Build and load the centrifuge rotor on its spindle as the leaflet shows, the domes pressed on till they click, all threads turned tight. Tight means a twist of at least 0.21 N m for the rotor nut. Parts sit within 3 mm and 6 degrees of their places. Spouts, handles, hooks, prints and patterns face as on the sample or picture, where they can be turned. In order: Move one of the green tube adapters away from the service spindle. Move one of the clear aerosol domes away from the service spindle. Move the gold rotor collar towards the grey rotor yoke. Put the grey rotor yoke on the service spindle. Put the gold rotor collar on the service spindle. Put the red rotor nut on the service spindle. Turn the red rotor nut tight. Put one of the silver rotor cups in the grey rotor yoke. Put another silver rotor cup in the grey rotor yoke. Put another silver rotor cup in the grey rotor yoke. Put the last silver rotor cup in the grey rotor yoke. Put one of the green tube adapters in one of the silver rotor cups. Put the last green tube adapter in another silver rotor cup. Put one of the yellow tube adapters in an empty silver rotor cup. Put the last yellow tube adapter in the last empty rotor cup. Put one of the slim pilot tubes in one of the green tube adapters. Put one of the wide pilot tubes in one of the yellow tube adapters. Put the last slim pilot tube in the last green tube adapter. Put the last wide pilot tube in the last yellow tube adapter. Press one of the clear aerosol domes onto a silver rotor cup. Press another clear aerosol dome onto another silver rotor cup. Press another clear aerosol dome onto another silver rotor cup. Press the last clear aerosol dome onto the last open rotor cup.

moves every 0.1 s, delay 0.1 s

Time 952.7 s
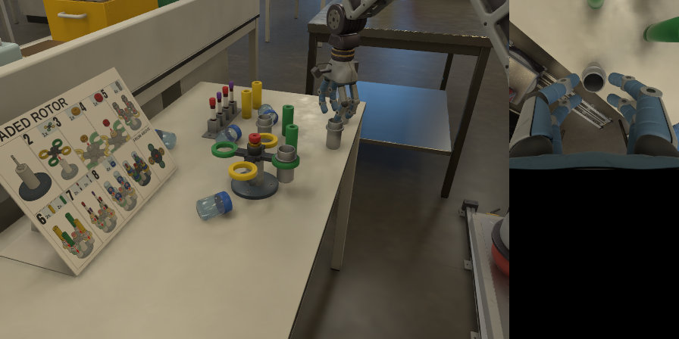C531 R557620526499600500456500590041t519471647i518529646m482528647r482471647e592506454

R500517500t500502500i500499500m500498500r500502500
R500519500t500505500i500495500m500495500r500505500
R500514499501500500500
R500508499t500505500i500495500m500495500r500505500
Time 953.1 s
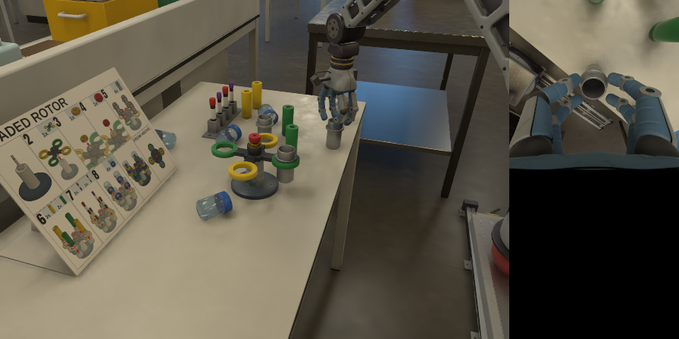C531 R557627526500600500456499590034t519476646i518525646m482525647r482475647e591509457

Rt500505500i500495500m500495500r500505500
Rt500505500i500495500m500495500r500505500
Rt500505500i500495500m500495500r500505500
Rt499500500i500495500m500499500r500505500
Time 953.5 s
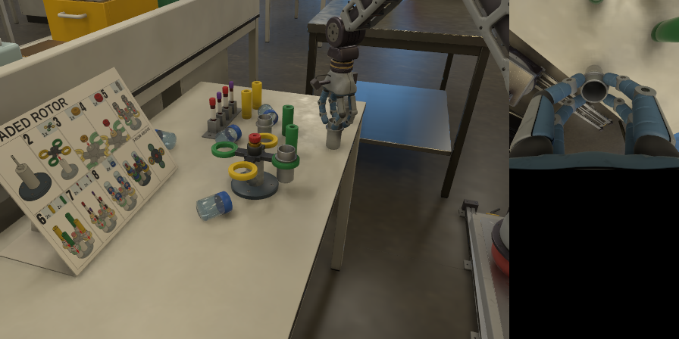C531 R557627526500600501456499590024t519480647i518521647m482520647r482480647e591509457

Rt500503499i500496499m500495499r500504499
Rt500510496i500487495m500486495r500513495
Rt500517493i500479490m500477490r500522490
Rt500517493i500476489m500476489r500524489
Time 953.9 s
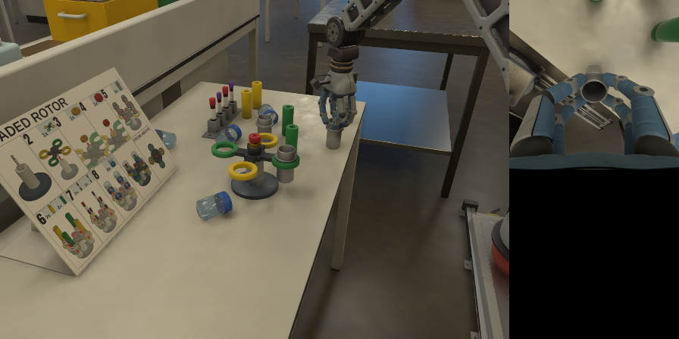C531 R557627526500600501456499590020t519482646i518518646m482518646r482482646e591509457

hold
R500498500i500478491
R500490500
R499479500
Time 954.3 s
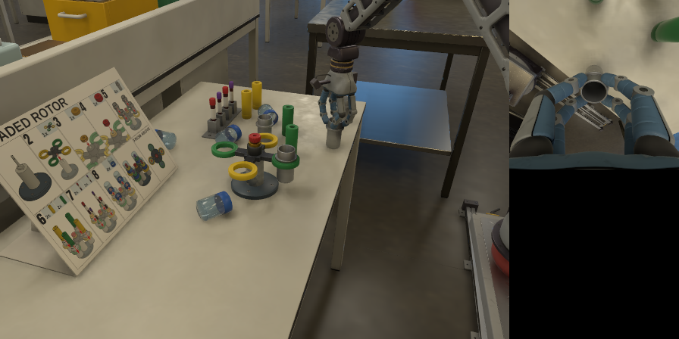C531 R557627526500600501456499590018t519483646i518518645m482517646r482482646e591509457

R494467496
R487459492
R479458485
R471463481
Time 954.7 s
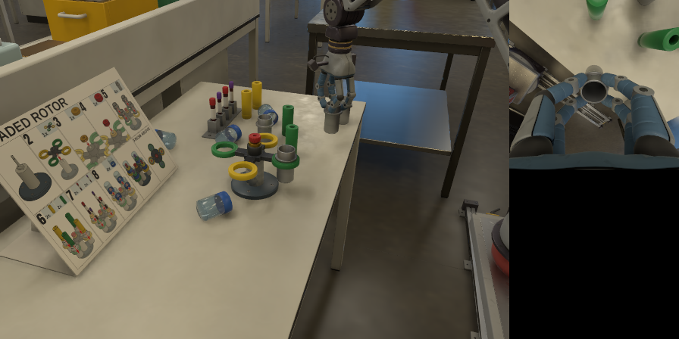C531 R552610523499600501456499590018t520483646i518518645m482517646r482482646e591502449

R464471476
R461478474
R458484472
R457488471
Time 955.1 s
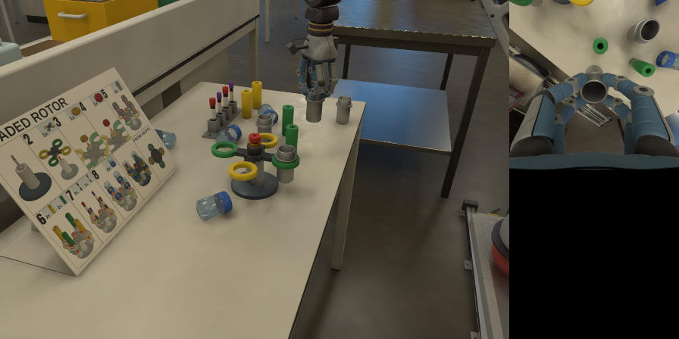C531 R535599512500600501456499590018t520483646i518518645m482517646r482482646e585498441

R457493471
R457496471
R457500472
R460502474
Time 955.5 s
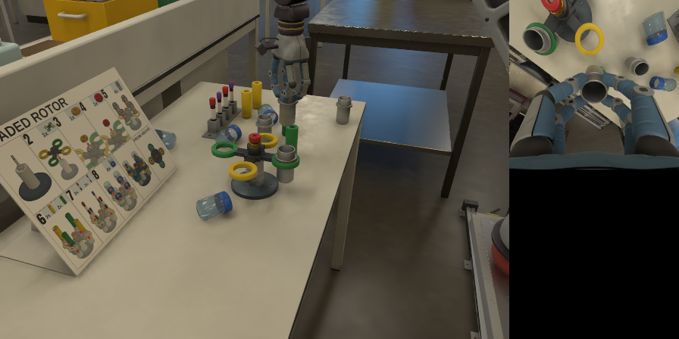C531 R515597499500600501456499590018t520483646i518518645m482517646r482482646e577500436

R470505480
R480507486
R490505493499500501500
R497501498
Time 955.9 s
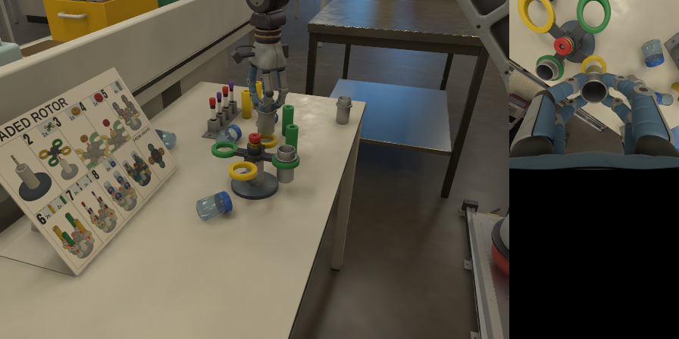C531 R506600493500600500456499590018t520483646i518518645m482517646r482482646e572502434

hold
hold
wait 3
R500503500500500499500
R500507500
